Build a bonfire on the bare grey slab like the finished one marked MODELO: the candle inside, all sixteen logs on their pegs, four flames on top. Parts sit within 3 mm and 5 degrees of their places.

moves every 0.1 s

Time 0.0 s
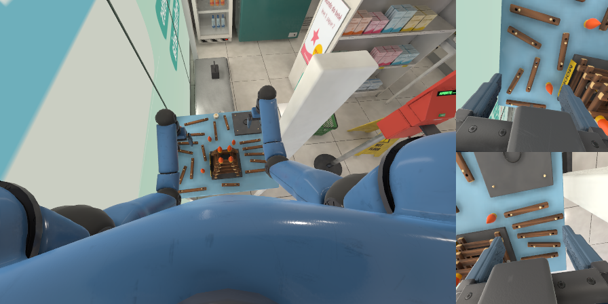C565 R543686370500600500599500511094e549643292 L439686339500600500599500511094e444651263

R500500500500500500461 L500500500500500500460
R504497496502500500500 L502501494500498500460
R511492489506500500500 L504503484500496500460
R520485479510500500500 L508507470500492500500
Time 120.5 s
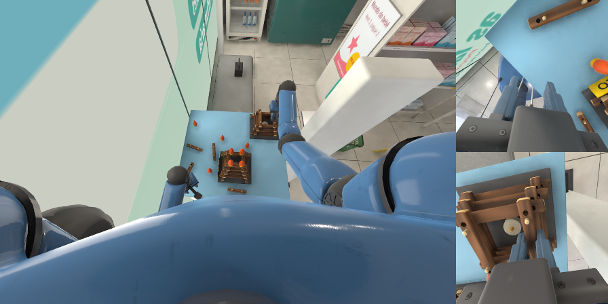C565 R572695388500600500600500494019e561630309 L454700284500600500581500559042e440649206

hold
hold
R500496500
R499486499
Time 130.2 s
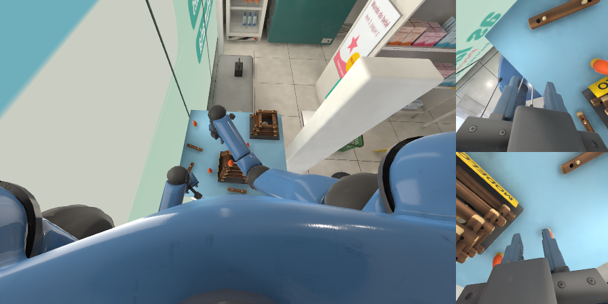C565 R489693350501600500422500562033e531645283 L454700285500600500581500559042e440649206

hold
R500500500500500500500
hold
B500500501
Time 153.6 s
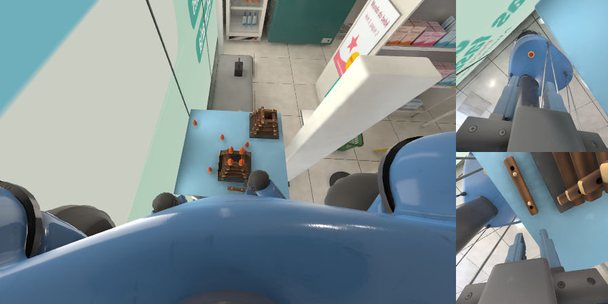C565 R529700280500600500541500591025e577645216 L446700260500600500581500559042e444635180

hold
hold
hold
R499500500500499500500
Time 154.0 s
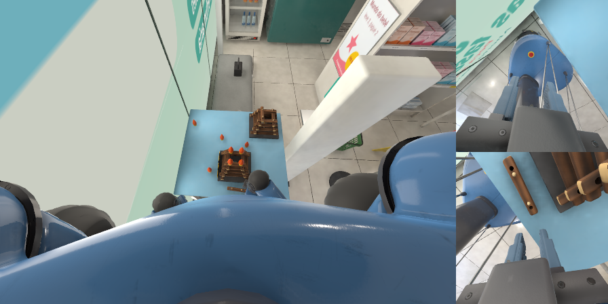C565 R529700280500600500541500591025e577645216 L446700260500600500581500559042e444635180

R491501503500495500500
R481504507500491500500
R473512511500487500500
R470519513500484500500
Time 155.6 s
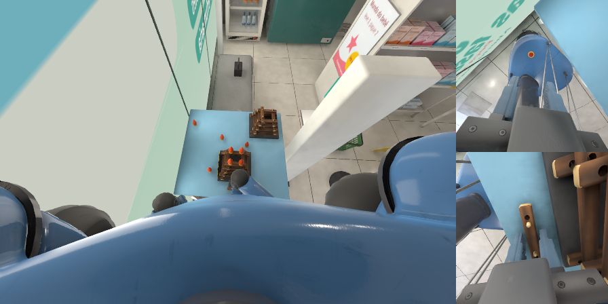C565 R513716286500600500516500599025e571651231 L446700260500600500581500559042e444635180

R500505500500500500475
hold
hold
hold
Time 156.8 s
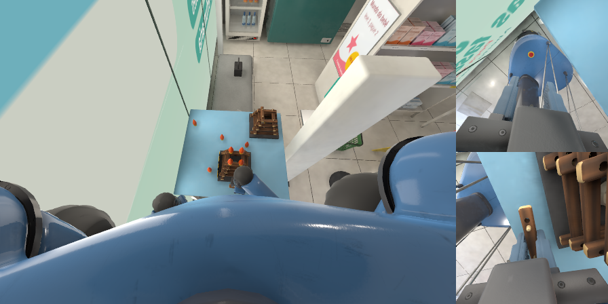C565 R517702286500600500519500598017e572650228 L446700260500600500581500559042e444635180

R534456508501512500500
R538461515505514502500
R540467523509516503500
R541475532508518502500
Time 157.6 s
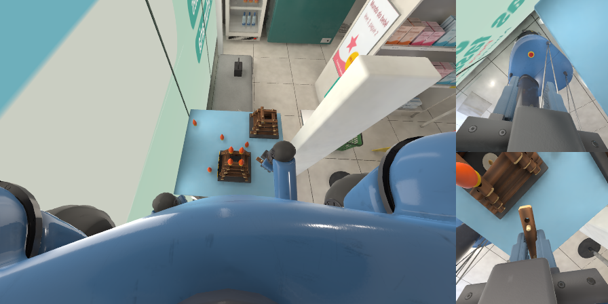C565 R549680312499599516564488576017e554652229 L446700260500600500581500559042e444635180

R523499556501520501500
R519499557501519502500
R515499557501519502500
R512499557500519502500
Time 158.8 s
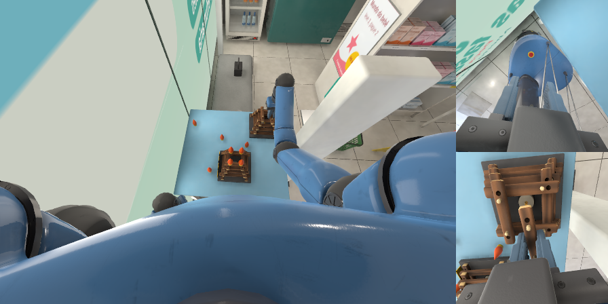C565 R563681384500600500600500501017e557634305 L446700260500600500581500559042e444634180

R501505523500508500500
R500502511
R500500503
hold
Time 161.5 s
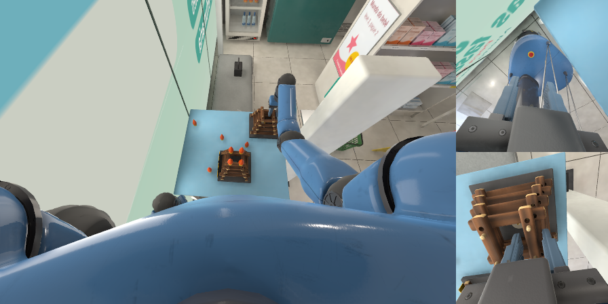C565 R568688390500600500600500494033e560629311 L446700260500600500581500559042e444635180

R500495499
R500486499500501500500
R492480496500502500500
R475479488500503500500
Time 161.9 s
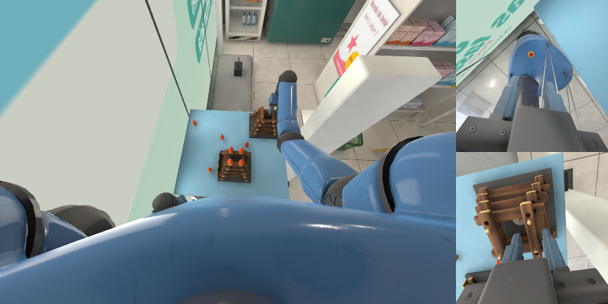C565 R567682389500600500600500493033e559630310 L446700260500600500581500559042e444635180

R459484481500505500500
R450492476500507500500
R447498474500507500509
R447500473500507500500
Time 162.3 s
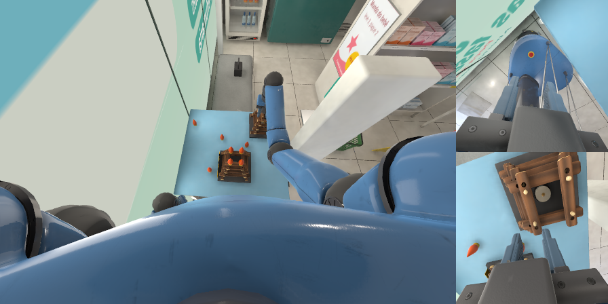C565 R547678380500600501599500484033e550637302 L446700260500600500581500559042e444635180

R447501472499507500500
R448502471499507500500
R448502471501507501500
R448501471504507503500
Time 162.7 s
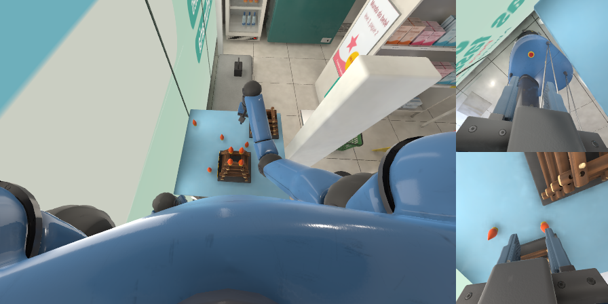C565 R523679367500600501596500473042e542642292 L446700260500600500581500559042e444635180

R449501469506507503500
R450501467503507502500
R451501466500507502500
R453501464499507502500
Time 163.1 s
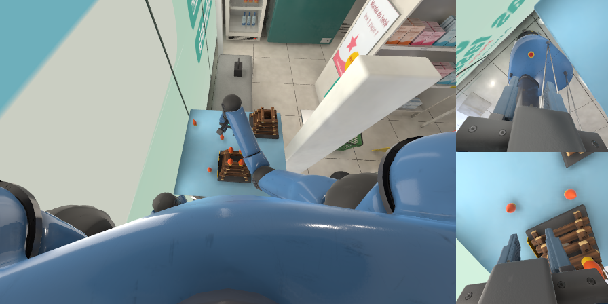C565 R501679353498600506593504463042e536646282 L446700260500600500581500559042e444635180

R456503462499507502500
R459509460499507502500
R463516459498506501500
R470526457495506498500
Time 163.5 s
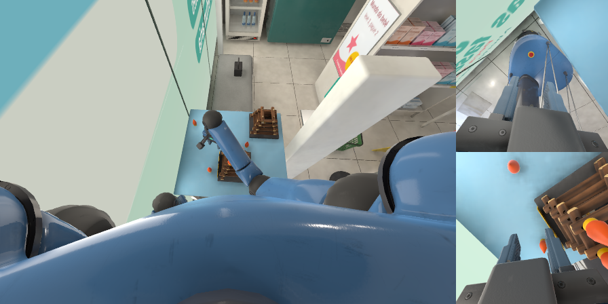C565 R482683335497600505588505453042e533649273 L446700260500600500581500559042e444635180

R478531457494506497500
R485532459497505498500
R491528464499504500500
R497522475499503501500
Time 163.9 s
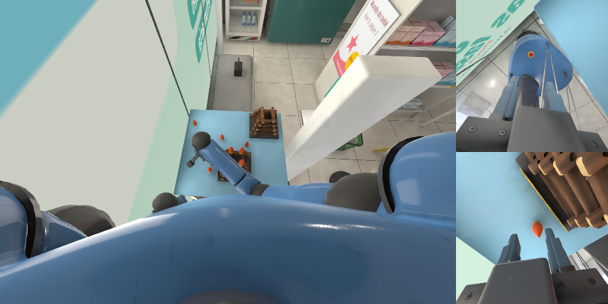C565 R475697317501600500584500446042e534651265 L446700260500600500581500559042e444635180

R500514486
R500506494
R500502499500500500500
hold
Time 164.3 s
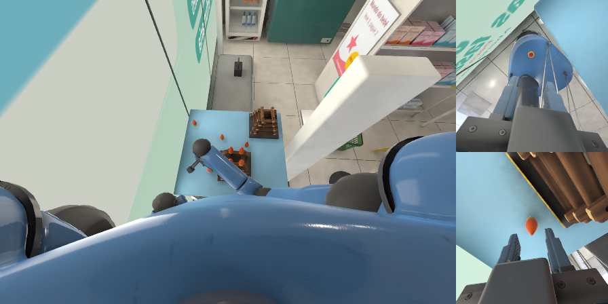C565 R474700313500600500583500445042e535652263 L446700260500600500581500559042e444635180

hold
R500508500
R500517500
R500524500
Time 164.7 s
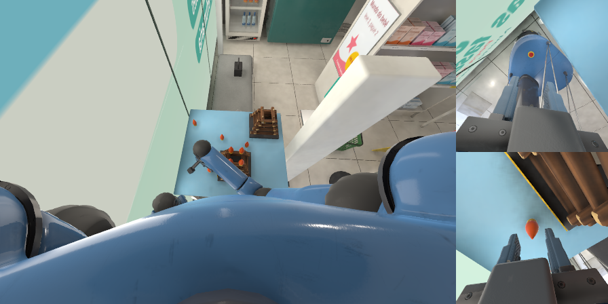C565 R474704313500600500583500445042e536652263 L446700260500600500581500559042e444635180

R499528500
R500526500
R500520500
R500512500
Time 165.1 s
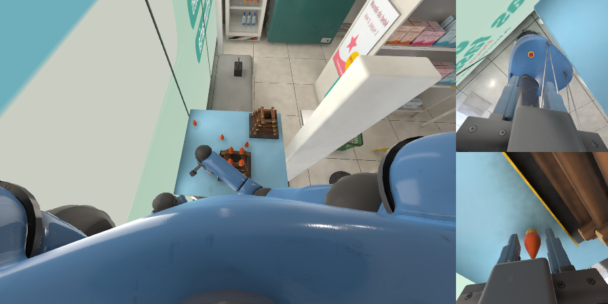C565 R474716313500600500583500445042e536652262 L446700260500600500581500559042e444635180

R500505500500500500460
R500502500500500500460
R500500500500500500460
hold
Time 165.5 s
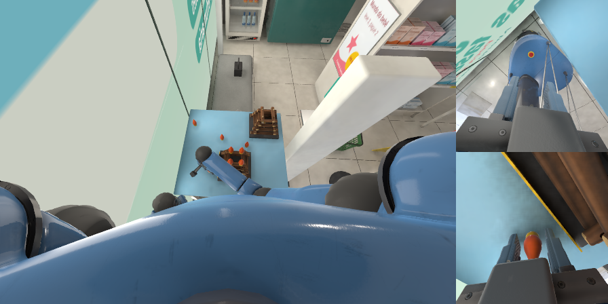C565 R474717313500600500583499445037e535652263 L446700260500600500581500559042e444635180

R500499500500500500463
R500500500
R500498501
R500489504
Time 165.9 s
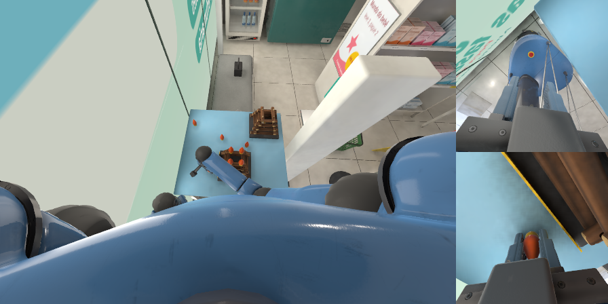C565 R474717313500600500583499445025e535652263 L446700260500600500581500559042e444635180

R500478511
R502467523
R505460535
R510462545
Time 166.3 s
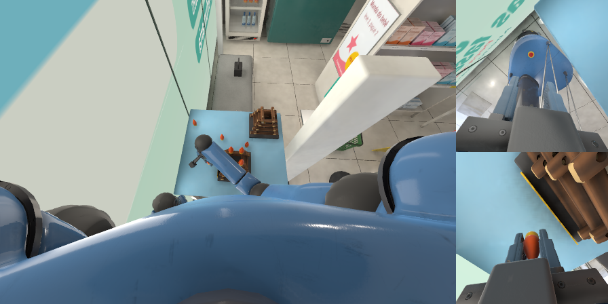C565 R475703323500600500583500445025e533650268 L446700260500600500581500559042e444635180

R517469550
R525473550
R532476548
R537480545
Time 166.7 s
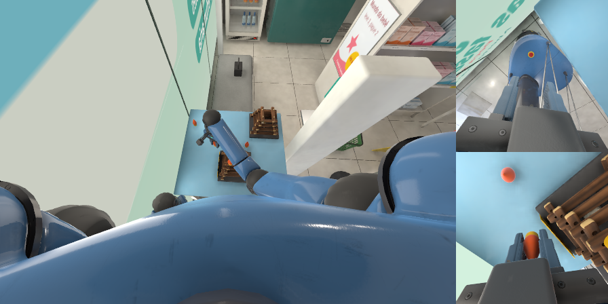C565 R486691345500600499583500445025e531645281 L446700260500600500581500559042e444635180

R540483544
R543487543
R545490542
R546490540
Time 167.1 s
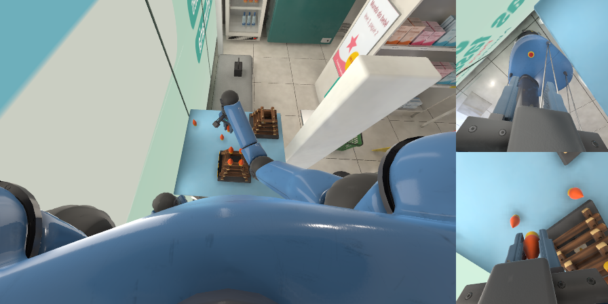C565 R505684365500600499583500445025e535641292 L446700260500600500581500559042e444635180

R547490539
R548491538
R549491536
R550490535
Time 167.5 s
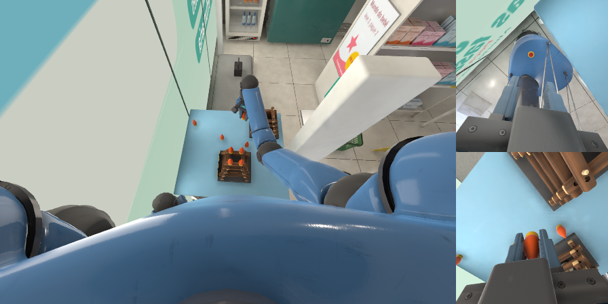C565 R527680382500600499583500445025e542634305 L446700260500600500581500559042e444635180

R550491535
R549493533
R545496529
R534498522
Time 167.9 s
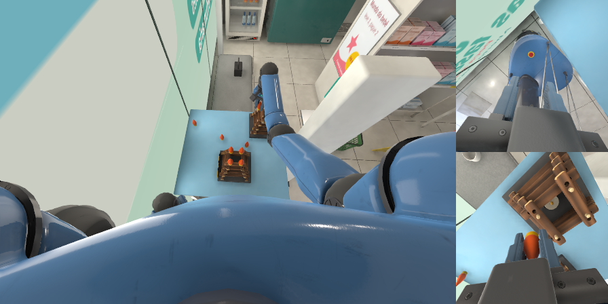C565 R549678396500600499583499445025e551623317 L446700260500600500581500559042e444635180

R522499515
R510500507
hold
hold
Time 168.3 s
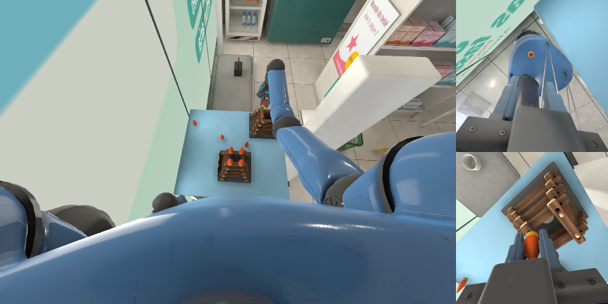C565 R555678400500600500583500445025e554619320 L446700260500600500581500559042e444635180

hold
hold
R498501497
R497502495
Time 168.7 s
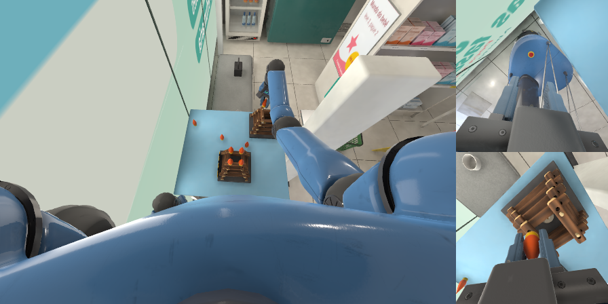C565 R554678399500600500583500445025e553620320 L446700260500600500581500559042e444635180

R496504495
R497506496
R498506497
R500505499
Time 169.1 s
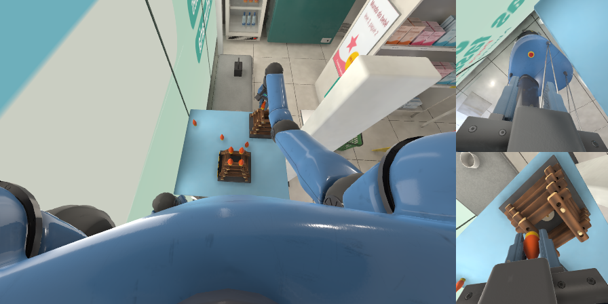C565 R553680398500600500583499445025e553622318 L446700260500600500581500559042e444635180

R500505500
R500505500
R500505500
R500504500
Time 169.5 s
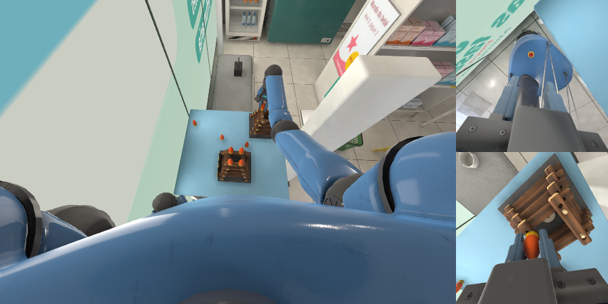C565 R553683398500600500583499445025e553622318 L446700260500600500581500559042e444635180

R500502500
hold
R500501500
hold
R500501500500500500517
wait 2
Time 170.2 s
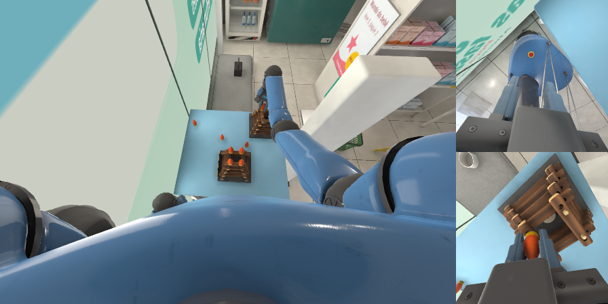C565 R553683398500600500583500445025e553622318 L446700260500600500581500559042e444635180

hold
hold
hold
R500497500
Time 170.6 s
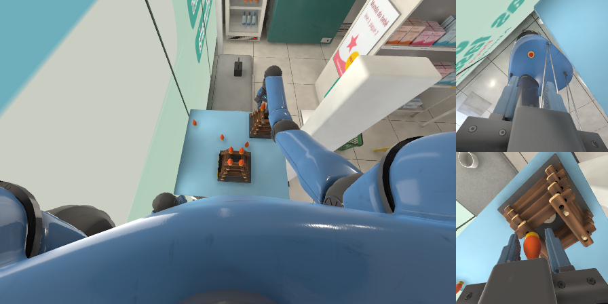C565 R553683398500600500583500445042e553622318 L446700260500600500581500559042e444635180

R500488500
R498476498
R490466490500497500500
R480463481500494500500
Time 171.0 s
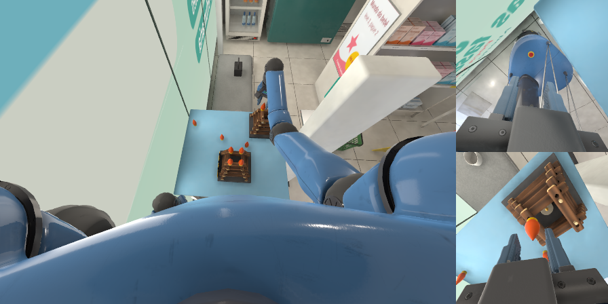C565 R550672395500600500585500447042e552624316 L446700260500600500581500559042e444635180

R468483472500491500500
R459507466499489500500
R455523466499488500500
R454528470499488500500
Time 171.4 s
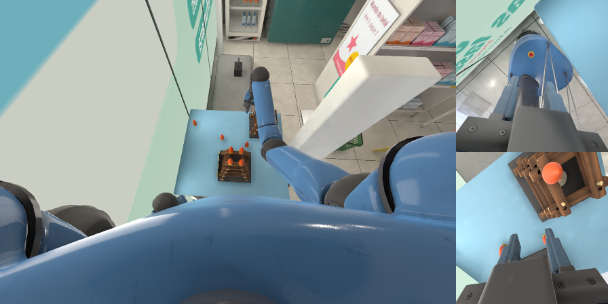C565 R532675381501600500593500462042e545634306 L446700260500600500581500559042e444635180

R453529473499488500500
R452529476500488501500
R451529480500489501500
R450529483500489500500
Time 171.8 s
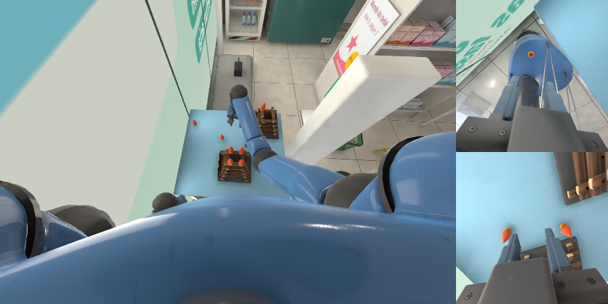C565 R510688371500600500598500479042e537639297 L446700260500600500581500559042e444635180

R452529486500489500500
R457527489500490501500
R468521493500493501500
R480514496500496501500
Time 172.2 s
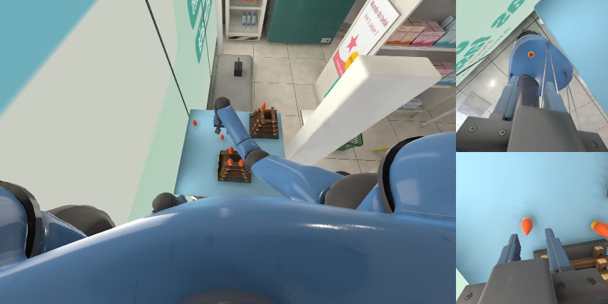C565 R493699367501600500600499492042e530638296 L446700260500600500581500559042e444635180

R490506499
hold
hold
hold
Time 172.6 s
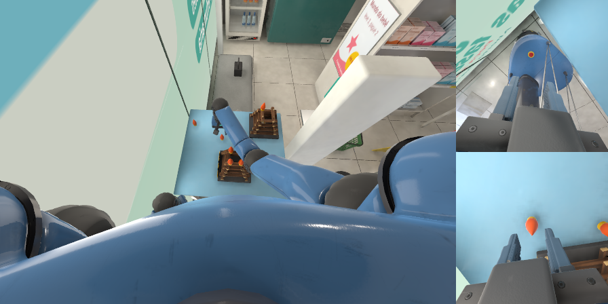C565 R492700367500600500600500493042e528637296 L446700260500600500581500559042e444635180

R500509499
R500518500
R500525500
R500527500
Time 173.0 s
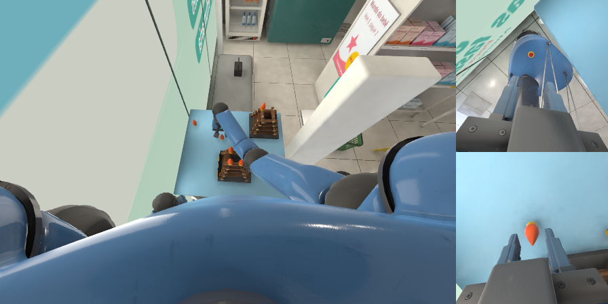C565 R492709367500600499600500493042e528636297 L446700260500600500581500559042e444635180

R500525500
R500520500
R500512500
R500506500501499500460
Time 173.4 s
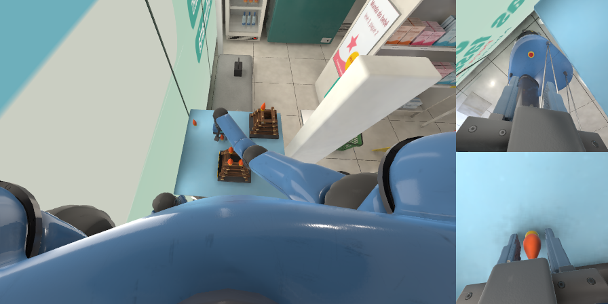C565 R492717367500600500600500493042e527634299 L446700260500600500581500559042e444635180

R500502500500499500460
R500500499500500500460
R500499500
R500500500500500500464
